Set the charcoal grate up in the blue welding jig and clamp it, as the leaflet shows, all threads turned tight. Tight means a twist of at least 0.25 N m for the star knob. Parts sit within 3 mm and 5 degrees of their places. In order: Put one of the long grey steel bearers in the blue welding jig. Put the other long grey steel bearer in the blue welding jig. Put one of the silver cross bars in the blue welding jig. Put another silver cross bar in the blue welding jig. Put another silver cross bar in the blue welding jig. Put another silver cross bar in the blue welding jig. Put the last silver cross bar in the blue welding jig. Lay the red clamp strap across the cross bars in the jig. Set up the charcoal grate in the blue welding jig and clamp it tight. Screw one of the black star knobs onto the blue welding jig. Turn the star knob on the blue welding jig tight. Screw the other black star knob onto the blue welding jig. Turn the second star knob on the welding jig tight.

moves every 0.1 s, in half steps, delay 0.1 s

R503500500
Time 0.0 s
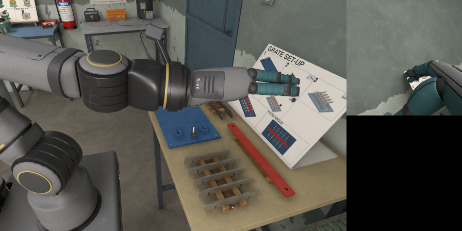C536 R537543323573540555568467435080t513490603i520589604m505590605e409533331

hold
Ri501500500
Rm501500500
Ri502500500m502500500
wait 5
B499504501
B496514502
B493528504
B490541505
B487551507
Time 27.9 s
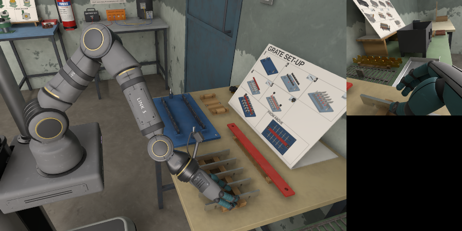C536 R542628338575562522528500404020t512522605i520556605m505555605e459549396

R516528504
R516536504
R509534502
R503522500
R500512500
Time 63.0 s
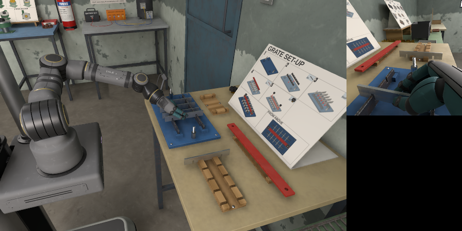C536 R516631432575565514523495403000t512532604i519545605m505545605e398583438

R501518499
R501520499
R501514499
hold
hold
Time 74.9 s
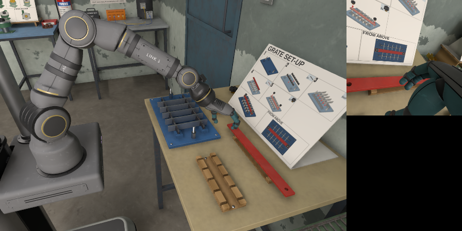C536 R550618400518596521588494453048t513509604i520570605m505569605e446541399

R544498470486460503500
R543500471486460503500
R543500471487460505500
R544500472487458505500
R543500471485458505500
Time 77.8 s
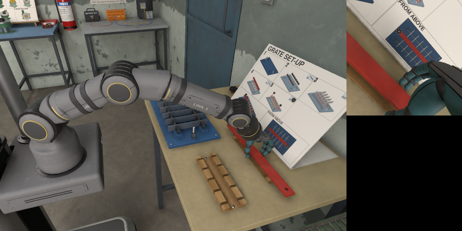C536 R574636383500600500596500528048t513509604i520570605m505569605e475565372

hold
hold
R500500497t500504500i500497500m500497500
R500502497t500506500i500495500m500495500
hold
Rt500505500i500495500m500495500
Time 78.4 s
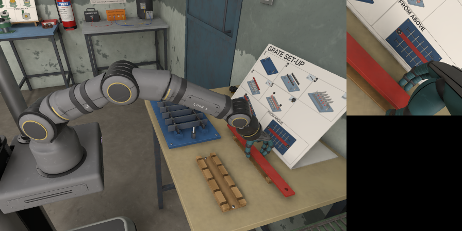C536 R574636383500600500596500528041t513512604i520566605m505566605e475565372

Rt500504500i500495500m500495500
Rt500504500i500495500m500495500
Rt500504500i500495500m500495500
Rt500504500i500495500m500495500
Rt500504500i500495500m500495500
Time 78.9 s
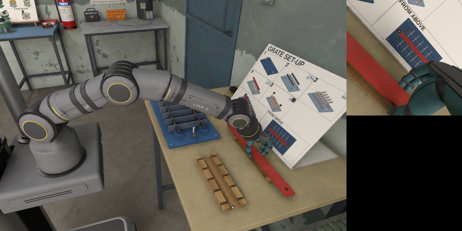C536 R574636383500600500596500528029t513518604i520559605m505559605e475565372

Rt500501500i500499500m500499500
Rt500506499i500497499m500497499
Rt501513497i499494498m500495498
Rt501516496i499492498m500493497
R500498500
R500486500t501516496i499491498m499491497
R500472500
R500448500
R499426501
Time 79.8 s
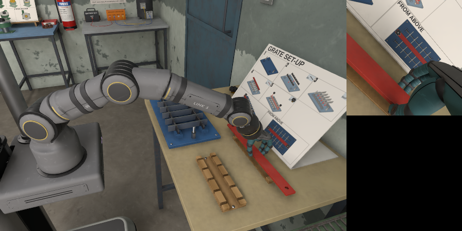C536 R574634383500600500596500528025t513520604i520557605m505557605e474565372

R493412505
R484412515
R462430536
R439452561
R421474577
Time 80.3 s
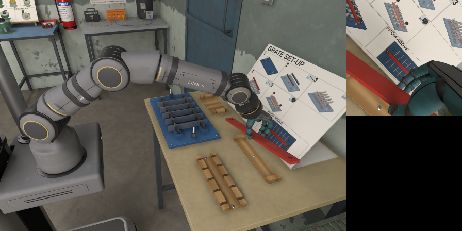C536 R570618387500600499596500528025t513519604i520557605m505557605e470557374

R412486585
R411494586
R409496588
R411496586
R409496588
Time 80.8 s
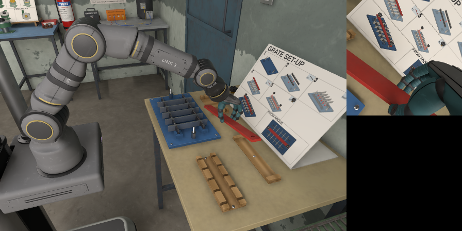C536 R550616407501600499596500528025t513519604i520557605m505557605e455542381

R411494586
R411494586
R411494586
R411496586
R413500586
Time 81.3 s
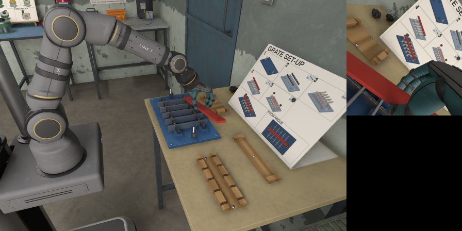C536 R529616427500600499596500528025t513519604i520557605m505557605e441535389

R419504580
R434518564
R452530543
R476526524
R489514512t503515496i500493498
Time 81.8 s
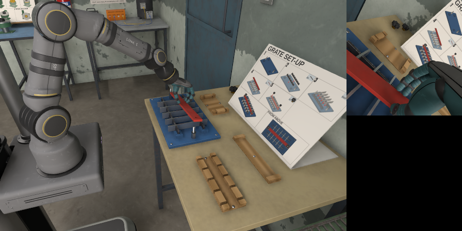C536 R514620442501600500596500528012t512528603i519552604m505553604e433534393

R500510500t501506498i500496499m500496499
Rt499491504i501504502m501503503
Rt499492504i501502502m501501503
Rt499495504i501501502m501500503
Rt500502501i500497500m500496500
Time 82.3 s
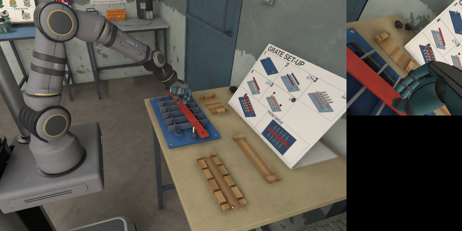C536 R513622443500600499596500528009t513529604i520551605m505551605e434534395

Rt500505500i500496500m500495500
Rt500506500i500495500m500494500
Rt500502500i500499500m500499500
R508494494500496500500t500491500i500508500m500509500
R516488485500492500500t500485500i500512500m500514500
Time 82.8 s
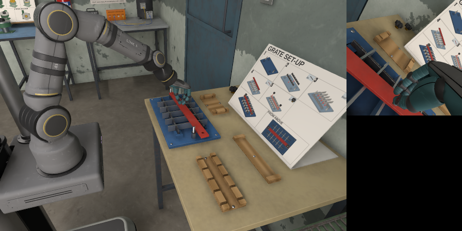C536 R513622443500600499596500528000t513533605i520546605m506545605e434534395

R525494479503490500500t500480500i500516500m500518500
R527510476503490500500i500514500m500514500
R522516482m500509500
R512512490500496500500
hold
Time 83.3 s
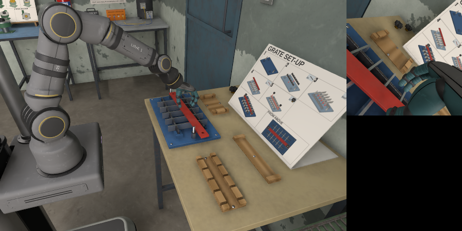C536 R518622439500600500594500534040t513513605i520566605m506566605e437535392

hold
hold
R500516500
R500532500501500499500
R500542500
R501536499
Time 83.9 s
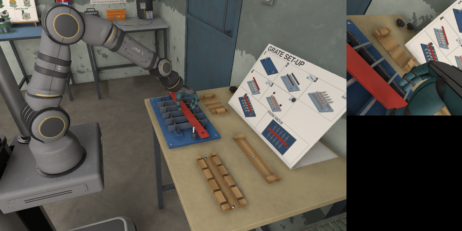C536 R518626439501600501594499535042t513512605i520566605m506566605e438536393

R500522500
hold
R501502499
hold
Rm500501500
Rt500504500i500497500m500498500
Rt500506500i500495500m500495500
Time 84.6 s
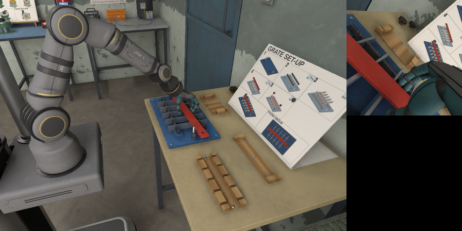C536 R518630439501600501594499535041t513512605i520566605m506566605e439537396

hold
Rt500505500i500495500m500495500
Rt500504500i500495500m500495500
Rt500504500i500495500m500495500
Rt500502500i500498500m499500500
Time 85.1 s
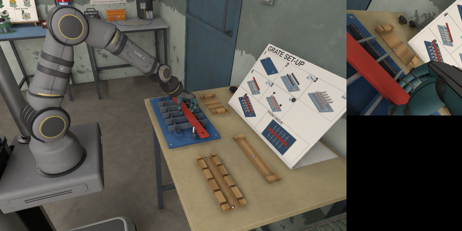C536 R518630439501600501594499535027t513519605i520559605m506559605e440537396

Rt500506499i500498500m500498499
Rt501513497i499495499m500495498
Rt502518495i499492498m500491497
hold
Rt501518495i499490497m499490497
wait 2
R501496499i499491498
R501488499
R500476497
R500454500
R499438501
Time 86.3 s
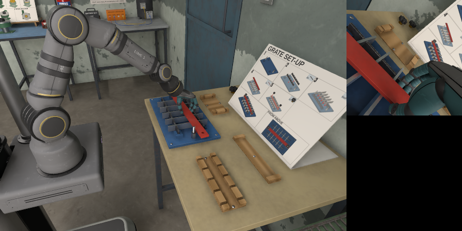C536 R518629439501600501594499535025t513521605i520558605m505558605e439537395

R489428509500506500500
R478438515499510501500
R471474520499512501500
R473512518499508501500
R483524509
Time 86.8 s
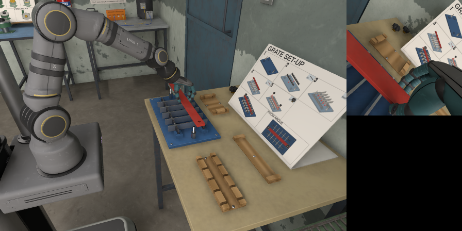C536 R515617441500600500595500530025t512521605i520558605m505558605e433534392

R493512505
hold
hold
hold
R500502497500502500500
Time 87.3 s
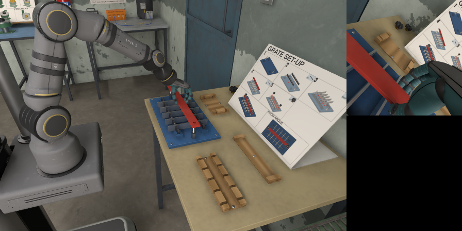C536 R513621443500600500596500529025t512521605i520558605m505558605e433534394

R501508499
R500512500
R500512500
R499514499
R500514497
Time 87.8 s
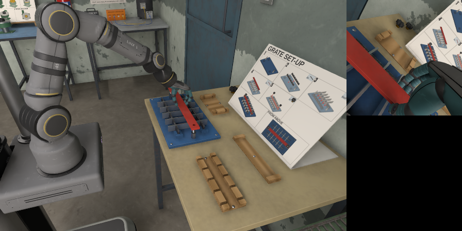C536 R513624443500600500596500528025t512521605i520558605m505558605e434535395

hold
hold
hold
hold
hold
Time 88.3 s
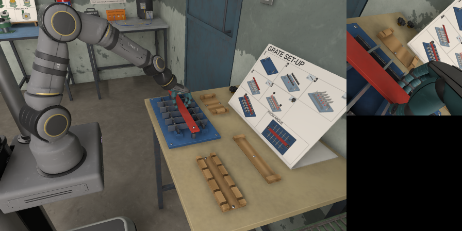C536 R513626443500600500596500528025t512521605i520558605m505558605e434535397

R501502499
R500510500
R500514500
R500514497
R500508497
hold
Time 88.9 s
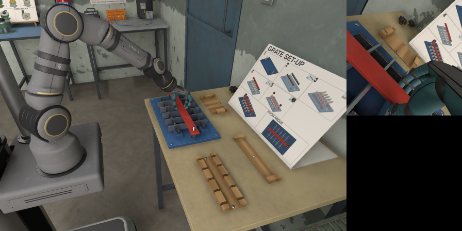C536 R513629443500600500596500528025t512521605i520558605m505558605e435536398

hold
R500500497t502514496i499493498m500493497
Rt501505499i500498499m500498499
Rt500499500i500501500m500501500
R500496500t500498500i500501500m500501500
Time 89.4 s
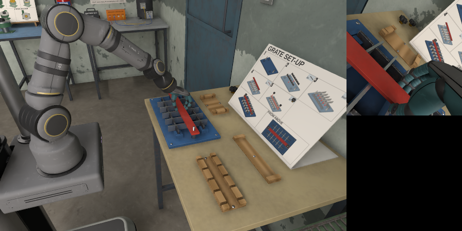C536 R513629443500600500596500528025t513521604i520559605m505559605e435536398

R500484500t500497500i500501500m500501500
R501470499t500497500i500502500m500502500
R500454497t500494500i500505500m500505500
R501444499t500490500i500510500m500510500
R501444499t500488500i500512500m500512500
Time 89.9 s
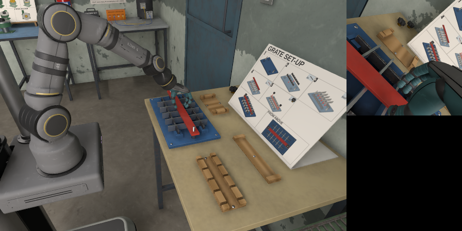C536 R513625443500600500596500528033t512517604i520562605m505562606e434535396

R501454499
R501472499
hold
hold
R501500499
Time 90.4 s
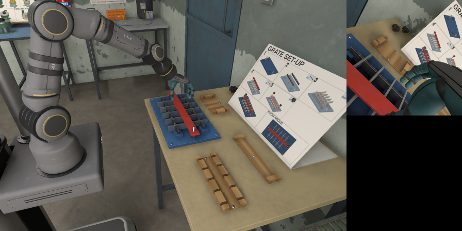C536 R513616443500600500596500528056t512505605i520574605m505574606e432533392

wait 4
R501500499
hold
hold
B501502500
B506509500
B512520500
B518531500
R502502504499500501500 B523540500
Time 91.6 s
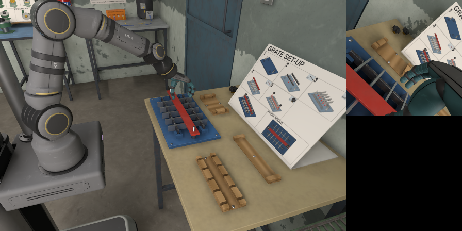C536 R514616446500600500596500528056t512505605i520574605m505574606e433533396

B528547500
B532553500
B534557500
B535558500
B534557499
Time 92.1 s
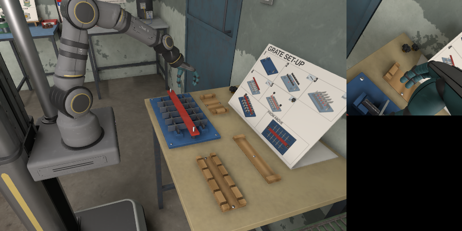C536 R521616475499600500596501528056t512505605i520574605m505574606e440533425

B533555499
B530550500
B526543500
B520535500
B514525500
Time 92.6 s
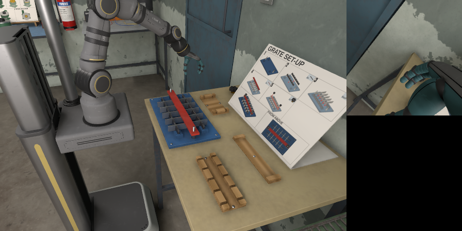C536 R529616506499600499596501528056t512505605i520574605m505574606e448533455

B508514500
hold
hold
hold
hold
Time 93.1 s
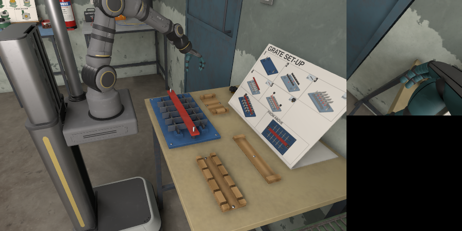C536 R531616513499600499596501527056t512505605i520574605m505574606e450533463

hold
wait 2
R501498499
Re497508494
Re494516492
Re492524490
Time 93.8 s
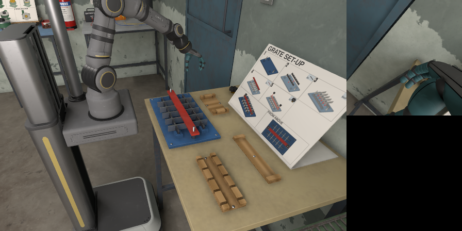C536 R531616513500600499596501528056t512505605i520574605m505574606e450534463

Re491530489
Re491534486
Re489540485
Re489542485
R500498500e490544488
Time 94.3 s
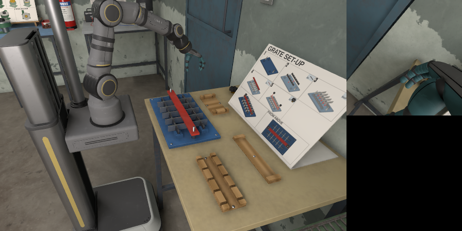C536 R531616513500600499596500528056t512505605i520574605m505574606e448540460

Re491542489
Re492542490
R501500499e494538492
Re494532495
R501500499e496526496
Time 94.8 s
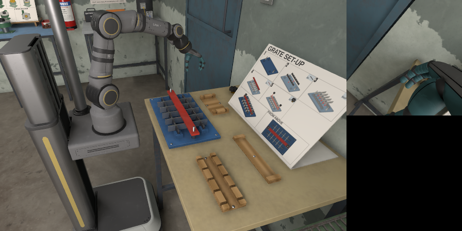C536 R531616513500600499596501528056t512505605i520574605m505574606e446550457

Re497518497
hold
hold
hold
R514490494500504500500
R532480489500508500500
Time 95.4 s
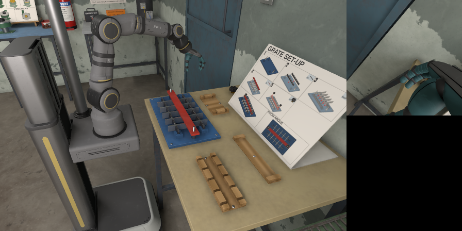C536 R531616513500600499596501528056t512505605i520574605m505574606e446554457

R560480479500514500500
R582488472500518500500
R602496466500522500500
R613500462501526499500
R618500459501528499500
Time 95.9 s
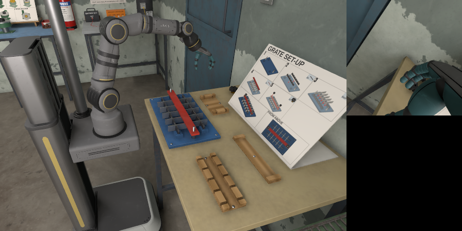C536 R545613509499600499599501517056t512505605i520574605m505574606e453557462

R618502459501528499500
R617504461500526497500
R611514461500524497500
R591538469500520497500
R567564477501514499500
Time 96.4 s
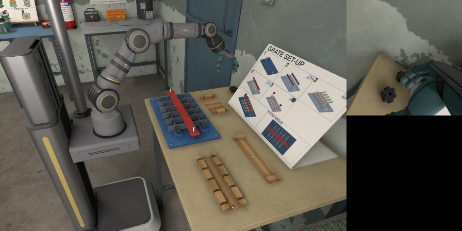C536 R571614500499600500600501496056t512505605i520574605m505574606e472570470

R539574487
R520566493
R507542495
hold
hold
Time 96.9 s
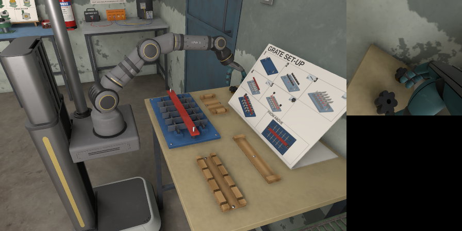C536 R581627497500600500599500490056t512505605i520574605m505574606e480578471

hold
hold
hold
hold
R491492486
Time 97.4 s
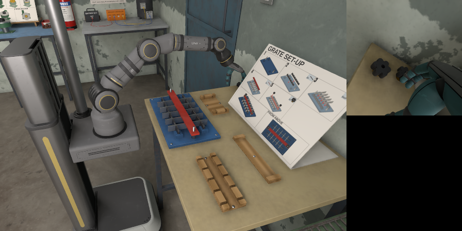C536 R581628497500600500599500490056t512505605i520574605m505574606e480578471

R479482470
R465470452
R456464441
R450460436
R452460434
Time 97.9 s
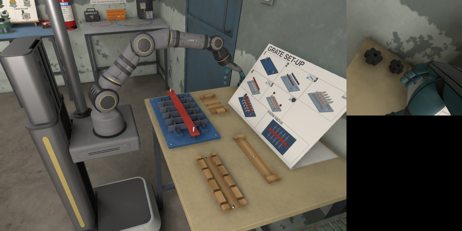C536 R575624490500600500599500490056t512505605i520574605m505574606e474570468

R458466443
R467474453
R479484473
hold
hold
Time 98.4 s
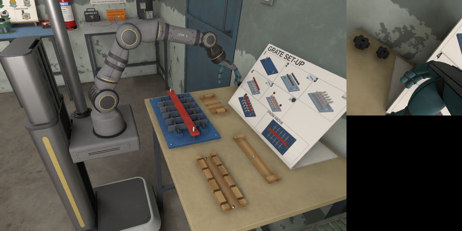C536 R566617478500600500599500490056t512505605i520574605m505574606e464561461

hold
R516506518504500496500
R533514535508500491500
R551522557515500487500
R561528567519500482500
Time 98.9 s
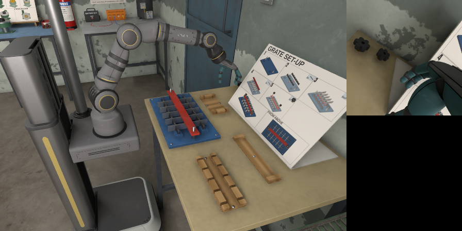C536 R569618481502600502599498490056t512505605i520574605m505574606e465562462

R564530572520500481500
R567530575522500479500
R566530576522500479500
R566528573522500479500
R558526567518500481500
